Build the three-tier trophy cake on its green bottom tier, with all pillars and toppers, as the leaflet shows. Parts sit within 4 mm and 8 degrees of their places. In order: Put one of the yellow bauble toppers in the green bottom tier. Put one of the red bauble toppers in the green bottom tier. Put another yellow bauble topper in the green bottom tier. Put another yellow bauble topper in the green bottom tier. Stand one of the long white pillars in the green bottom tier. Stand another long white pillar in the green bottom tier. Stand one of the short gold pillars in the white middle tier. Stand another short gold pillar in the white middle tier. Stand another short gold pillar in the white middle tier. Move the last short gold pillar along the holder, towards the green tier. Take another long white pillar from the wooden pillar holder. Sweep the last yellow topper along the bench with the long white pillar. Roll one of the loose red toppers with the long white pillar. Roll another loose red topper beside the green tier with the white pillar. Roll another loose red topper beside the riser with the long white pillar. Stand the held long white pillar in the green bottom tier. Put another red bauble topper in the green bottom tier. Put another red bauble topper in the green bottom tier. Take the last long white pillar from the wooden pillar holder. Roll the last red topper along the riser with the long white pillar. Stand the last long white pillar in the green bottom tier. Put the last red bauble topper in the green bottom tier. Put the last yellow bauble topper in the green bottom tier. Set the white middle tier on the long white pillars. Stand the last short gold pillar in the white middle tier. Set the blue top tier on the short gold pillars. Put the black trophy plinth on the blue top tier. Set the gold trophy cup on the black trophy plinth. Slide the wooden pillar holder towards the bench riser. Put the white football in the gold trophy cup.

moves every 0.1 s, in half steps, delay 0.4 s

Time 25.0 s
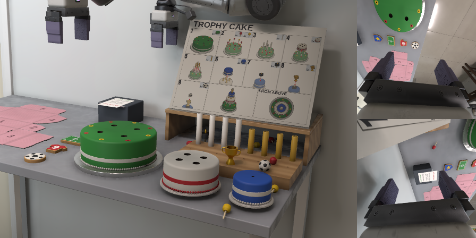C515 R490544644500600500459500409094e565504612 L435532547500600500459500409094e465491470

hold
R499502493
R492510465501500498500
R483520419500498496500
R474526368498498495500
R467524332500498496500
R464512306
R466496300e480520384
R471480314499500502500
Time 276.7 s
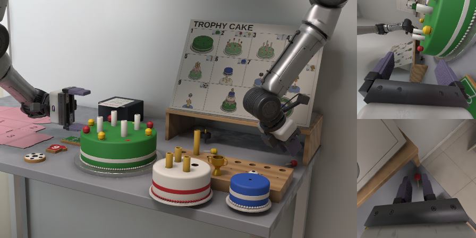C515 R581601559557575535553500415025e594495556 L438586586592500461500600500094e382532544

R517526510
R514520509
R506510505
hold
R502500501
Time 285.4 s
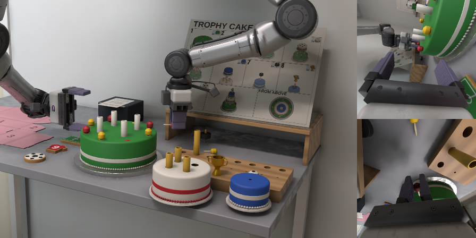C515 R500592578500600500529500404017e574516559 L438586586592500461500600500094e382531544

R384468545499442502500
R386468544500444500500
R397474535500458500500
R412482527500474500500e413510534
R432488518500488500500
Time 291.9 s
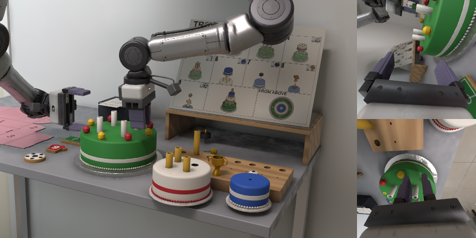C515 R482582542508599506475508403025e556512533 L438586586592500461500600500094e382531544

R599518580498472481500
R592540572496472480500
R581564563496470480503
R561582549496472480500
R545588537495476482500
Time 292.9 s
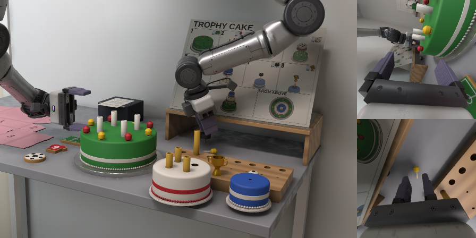C515 R527597578537592514532502405028e580513564 L438586586592500461500600500094e382531544

R500498500
hold
hold
hold
R508518502
R515534505
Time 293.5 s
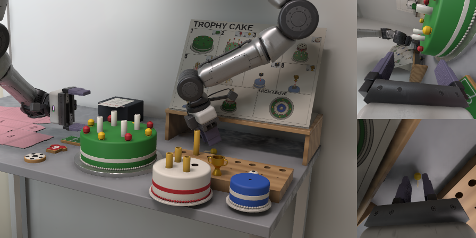C515 R529603580539591515537500407028e578515566 L438586586592500461500600500094e382531544

R516538508
R513532506
R508518502
R504506500
hold
R500500500500500500497
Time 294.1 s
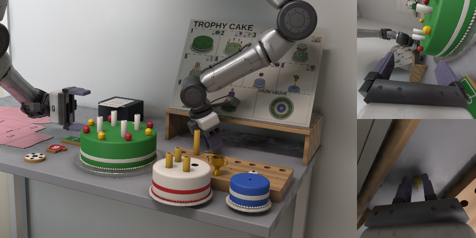C515 R532609581539591515537500407028e577516567 L438586586592500461500600500094e382531544

R500500500500500500496
hold
R500500500
hold
R500500500500500500497
hold
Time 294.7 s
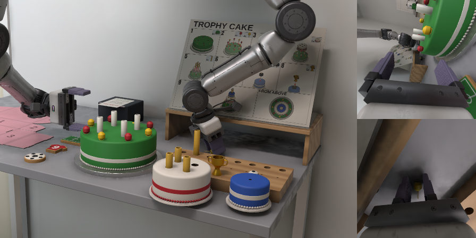C515 R533611581539591515537500407028e577516567 L438586586592500461500600500094e382531544

R500500500500500500497
hold
R500500500500500500497
hold
hold
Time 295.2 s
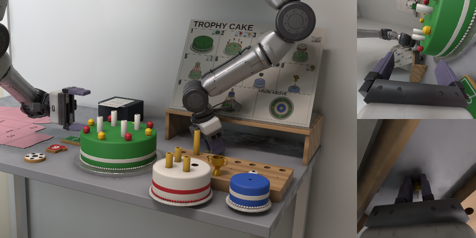C515 R533611581539591515537500407018e577516567 L438586586592500461500600500094e382531544

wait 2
R491474496
R478452494500498500500e513492502
R464448496499494502500
R446456506496490505500
R421462513492480507500
R399468521489472510500
R384470525487468514500
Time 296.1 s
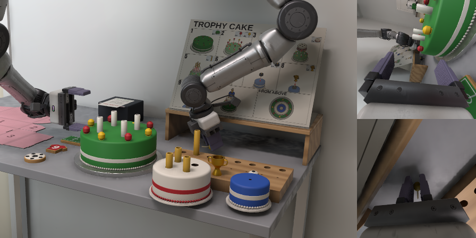C515 R531606580539591515537500407017e578515567 L438586586592500461500600500094e382531544

R379470527487466514500
R377468526487466514500
R375466525486466516500
R375466525486466516500
R377468526487466514500
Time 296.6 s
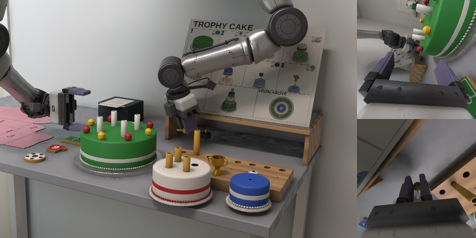C515 R509596584529595515555496416017e571521571 L438586586592500461500600500094e382531544

R377468526486466516500
R380468525486466516500
R385468523487468514500
R392472522490474511500
R407482518494484508500
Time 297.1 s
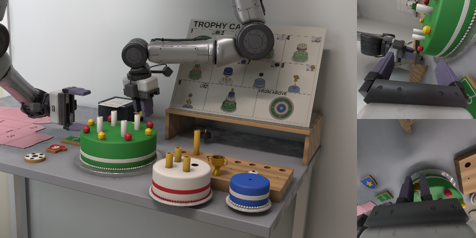C515 R476587590512599509579496438017e551531580 L438586586592500461500600500094e382531544

R424488515496492503500
R448486515
R470480517
R487472509
R495466502
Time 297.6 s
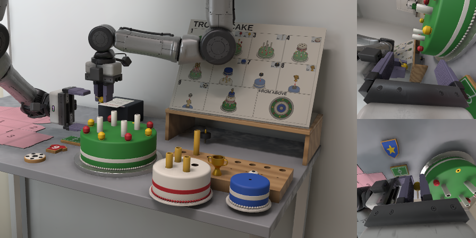C515 R446580596500600501592500460017e528536590 L438586586592500461500600500094e382531544

R494468490
R492472483
R494482480
R500490480
R520496485
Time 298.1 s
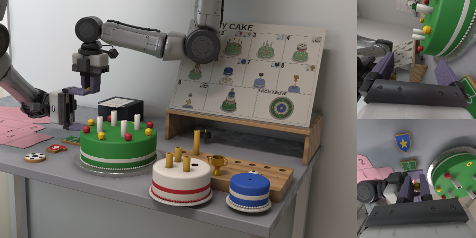C515 R438574599500600500592500462017e519536593 L438586586592500461500600500094e382531544

R544498486
R569508480
R587518470e589496476
R601532464
R605542461
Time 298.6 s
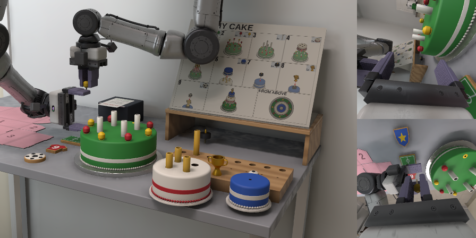C515 R439570594500600500592500461017e519536591 L438586586592500461500600500094e382531544

R596542466
R578538471
R549536481
R525532490
R507520499
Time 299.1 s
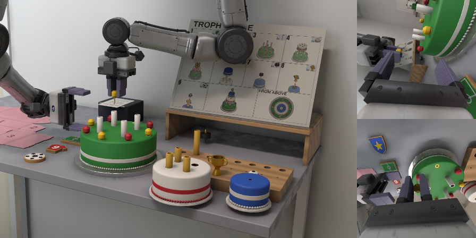C515 R462576587500600500592500461017e543534586 L438586586592500461500600500094e382531544

hold
hold
hold
hold
R498502499496500498500
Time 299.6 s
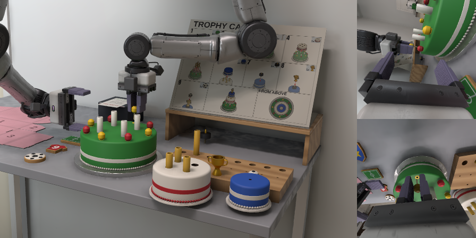C515 R474584582500600500592500461017e555530584 L438586586592500461500600500094e382531544

R499504497494500495500
R500508500494500493500
R500508500496500494500
R500510500497500496500
R500512500
R500510500
hold
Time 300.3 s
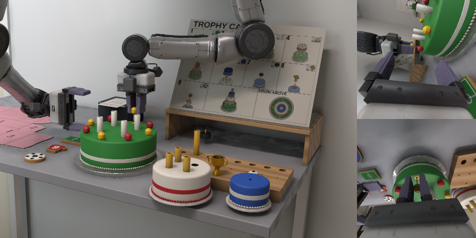C515 R474585582503600497592496462017e554531584 L438586586592500461500600500094e382531544

hold
hold
R500514500
R500528500500500500508
R500522500
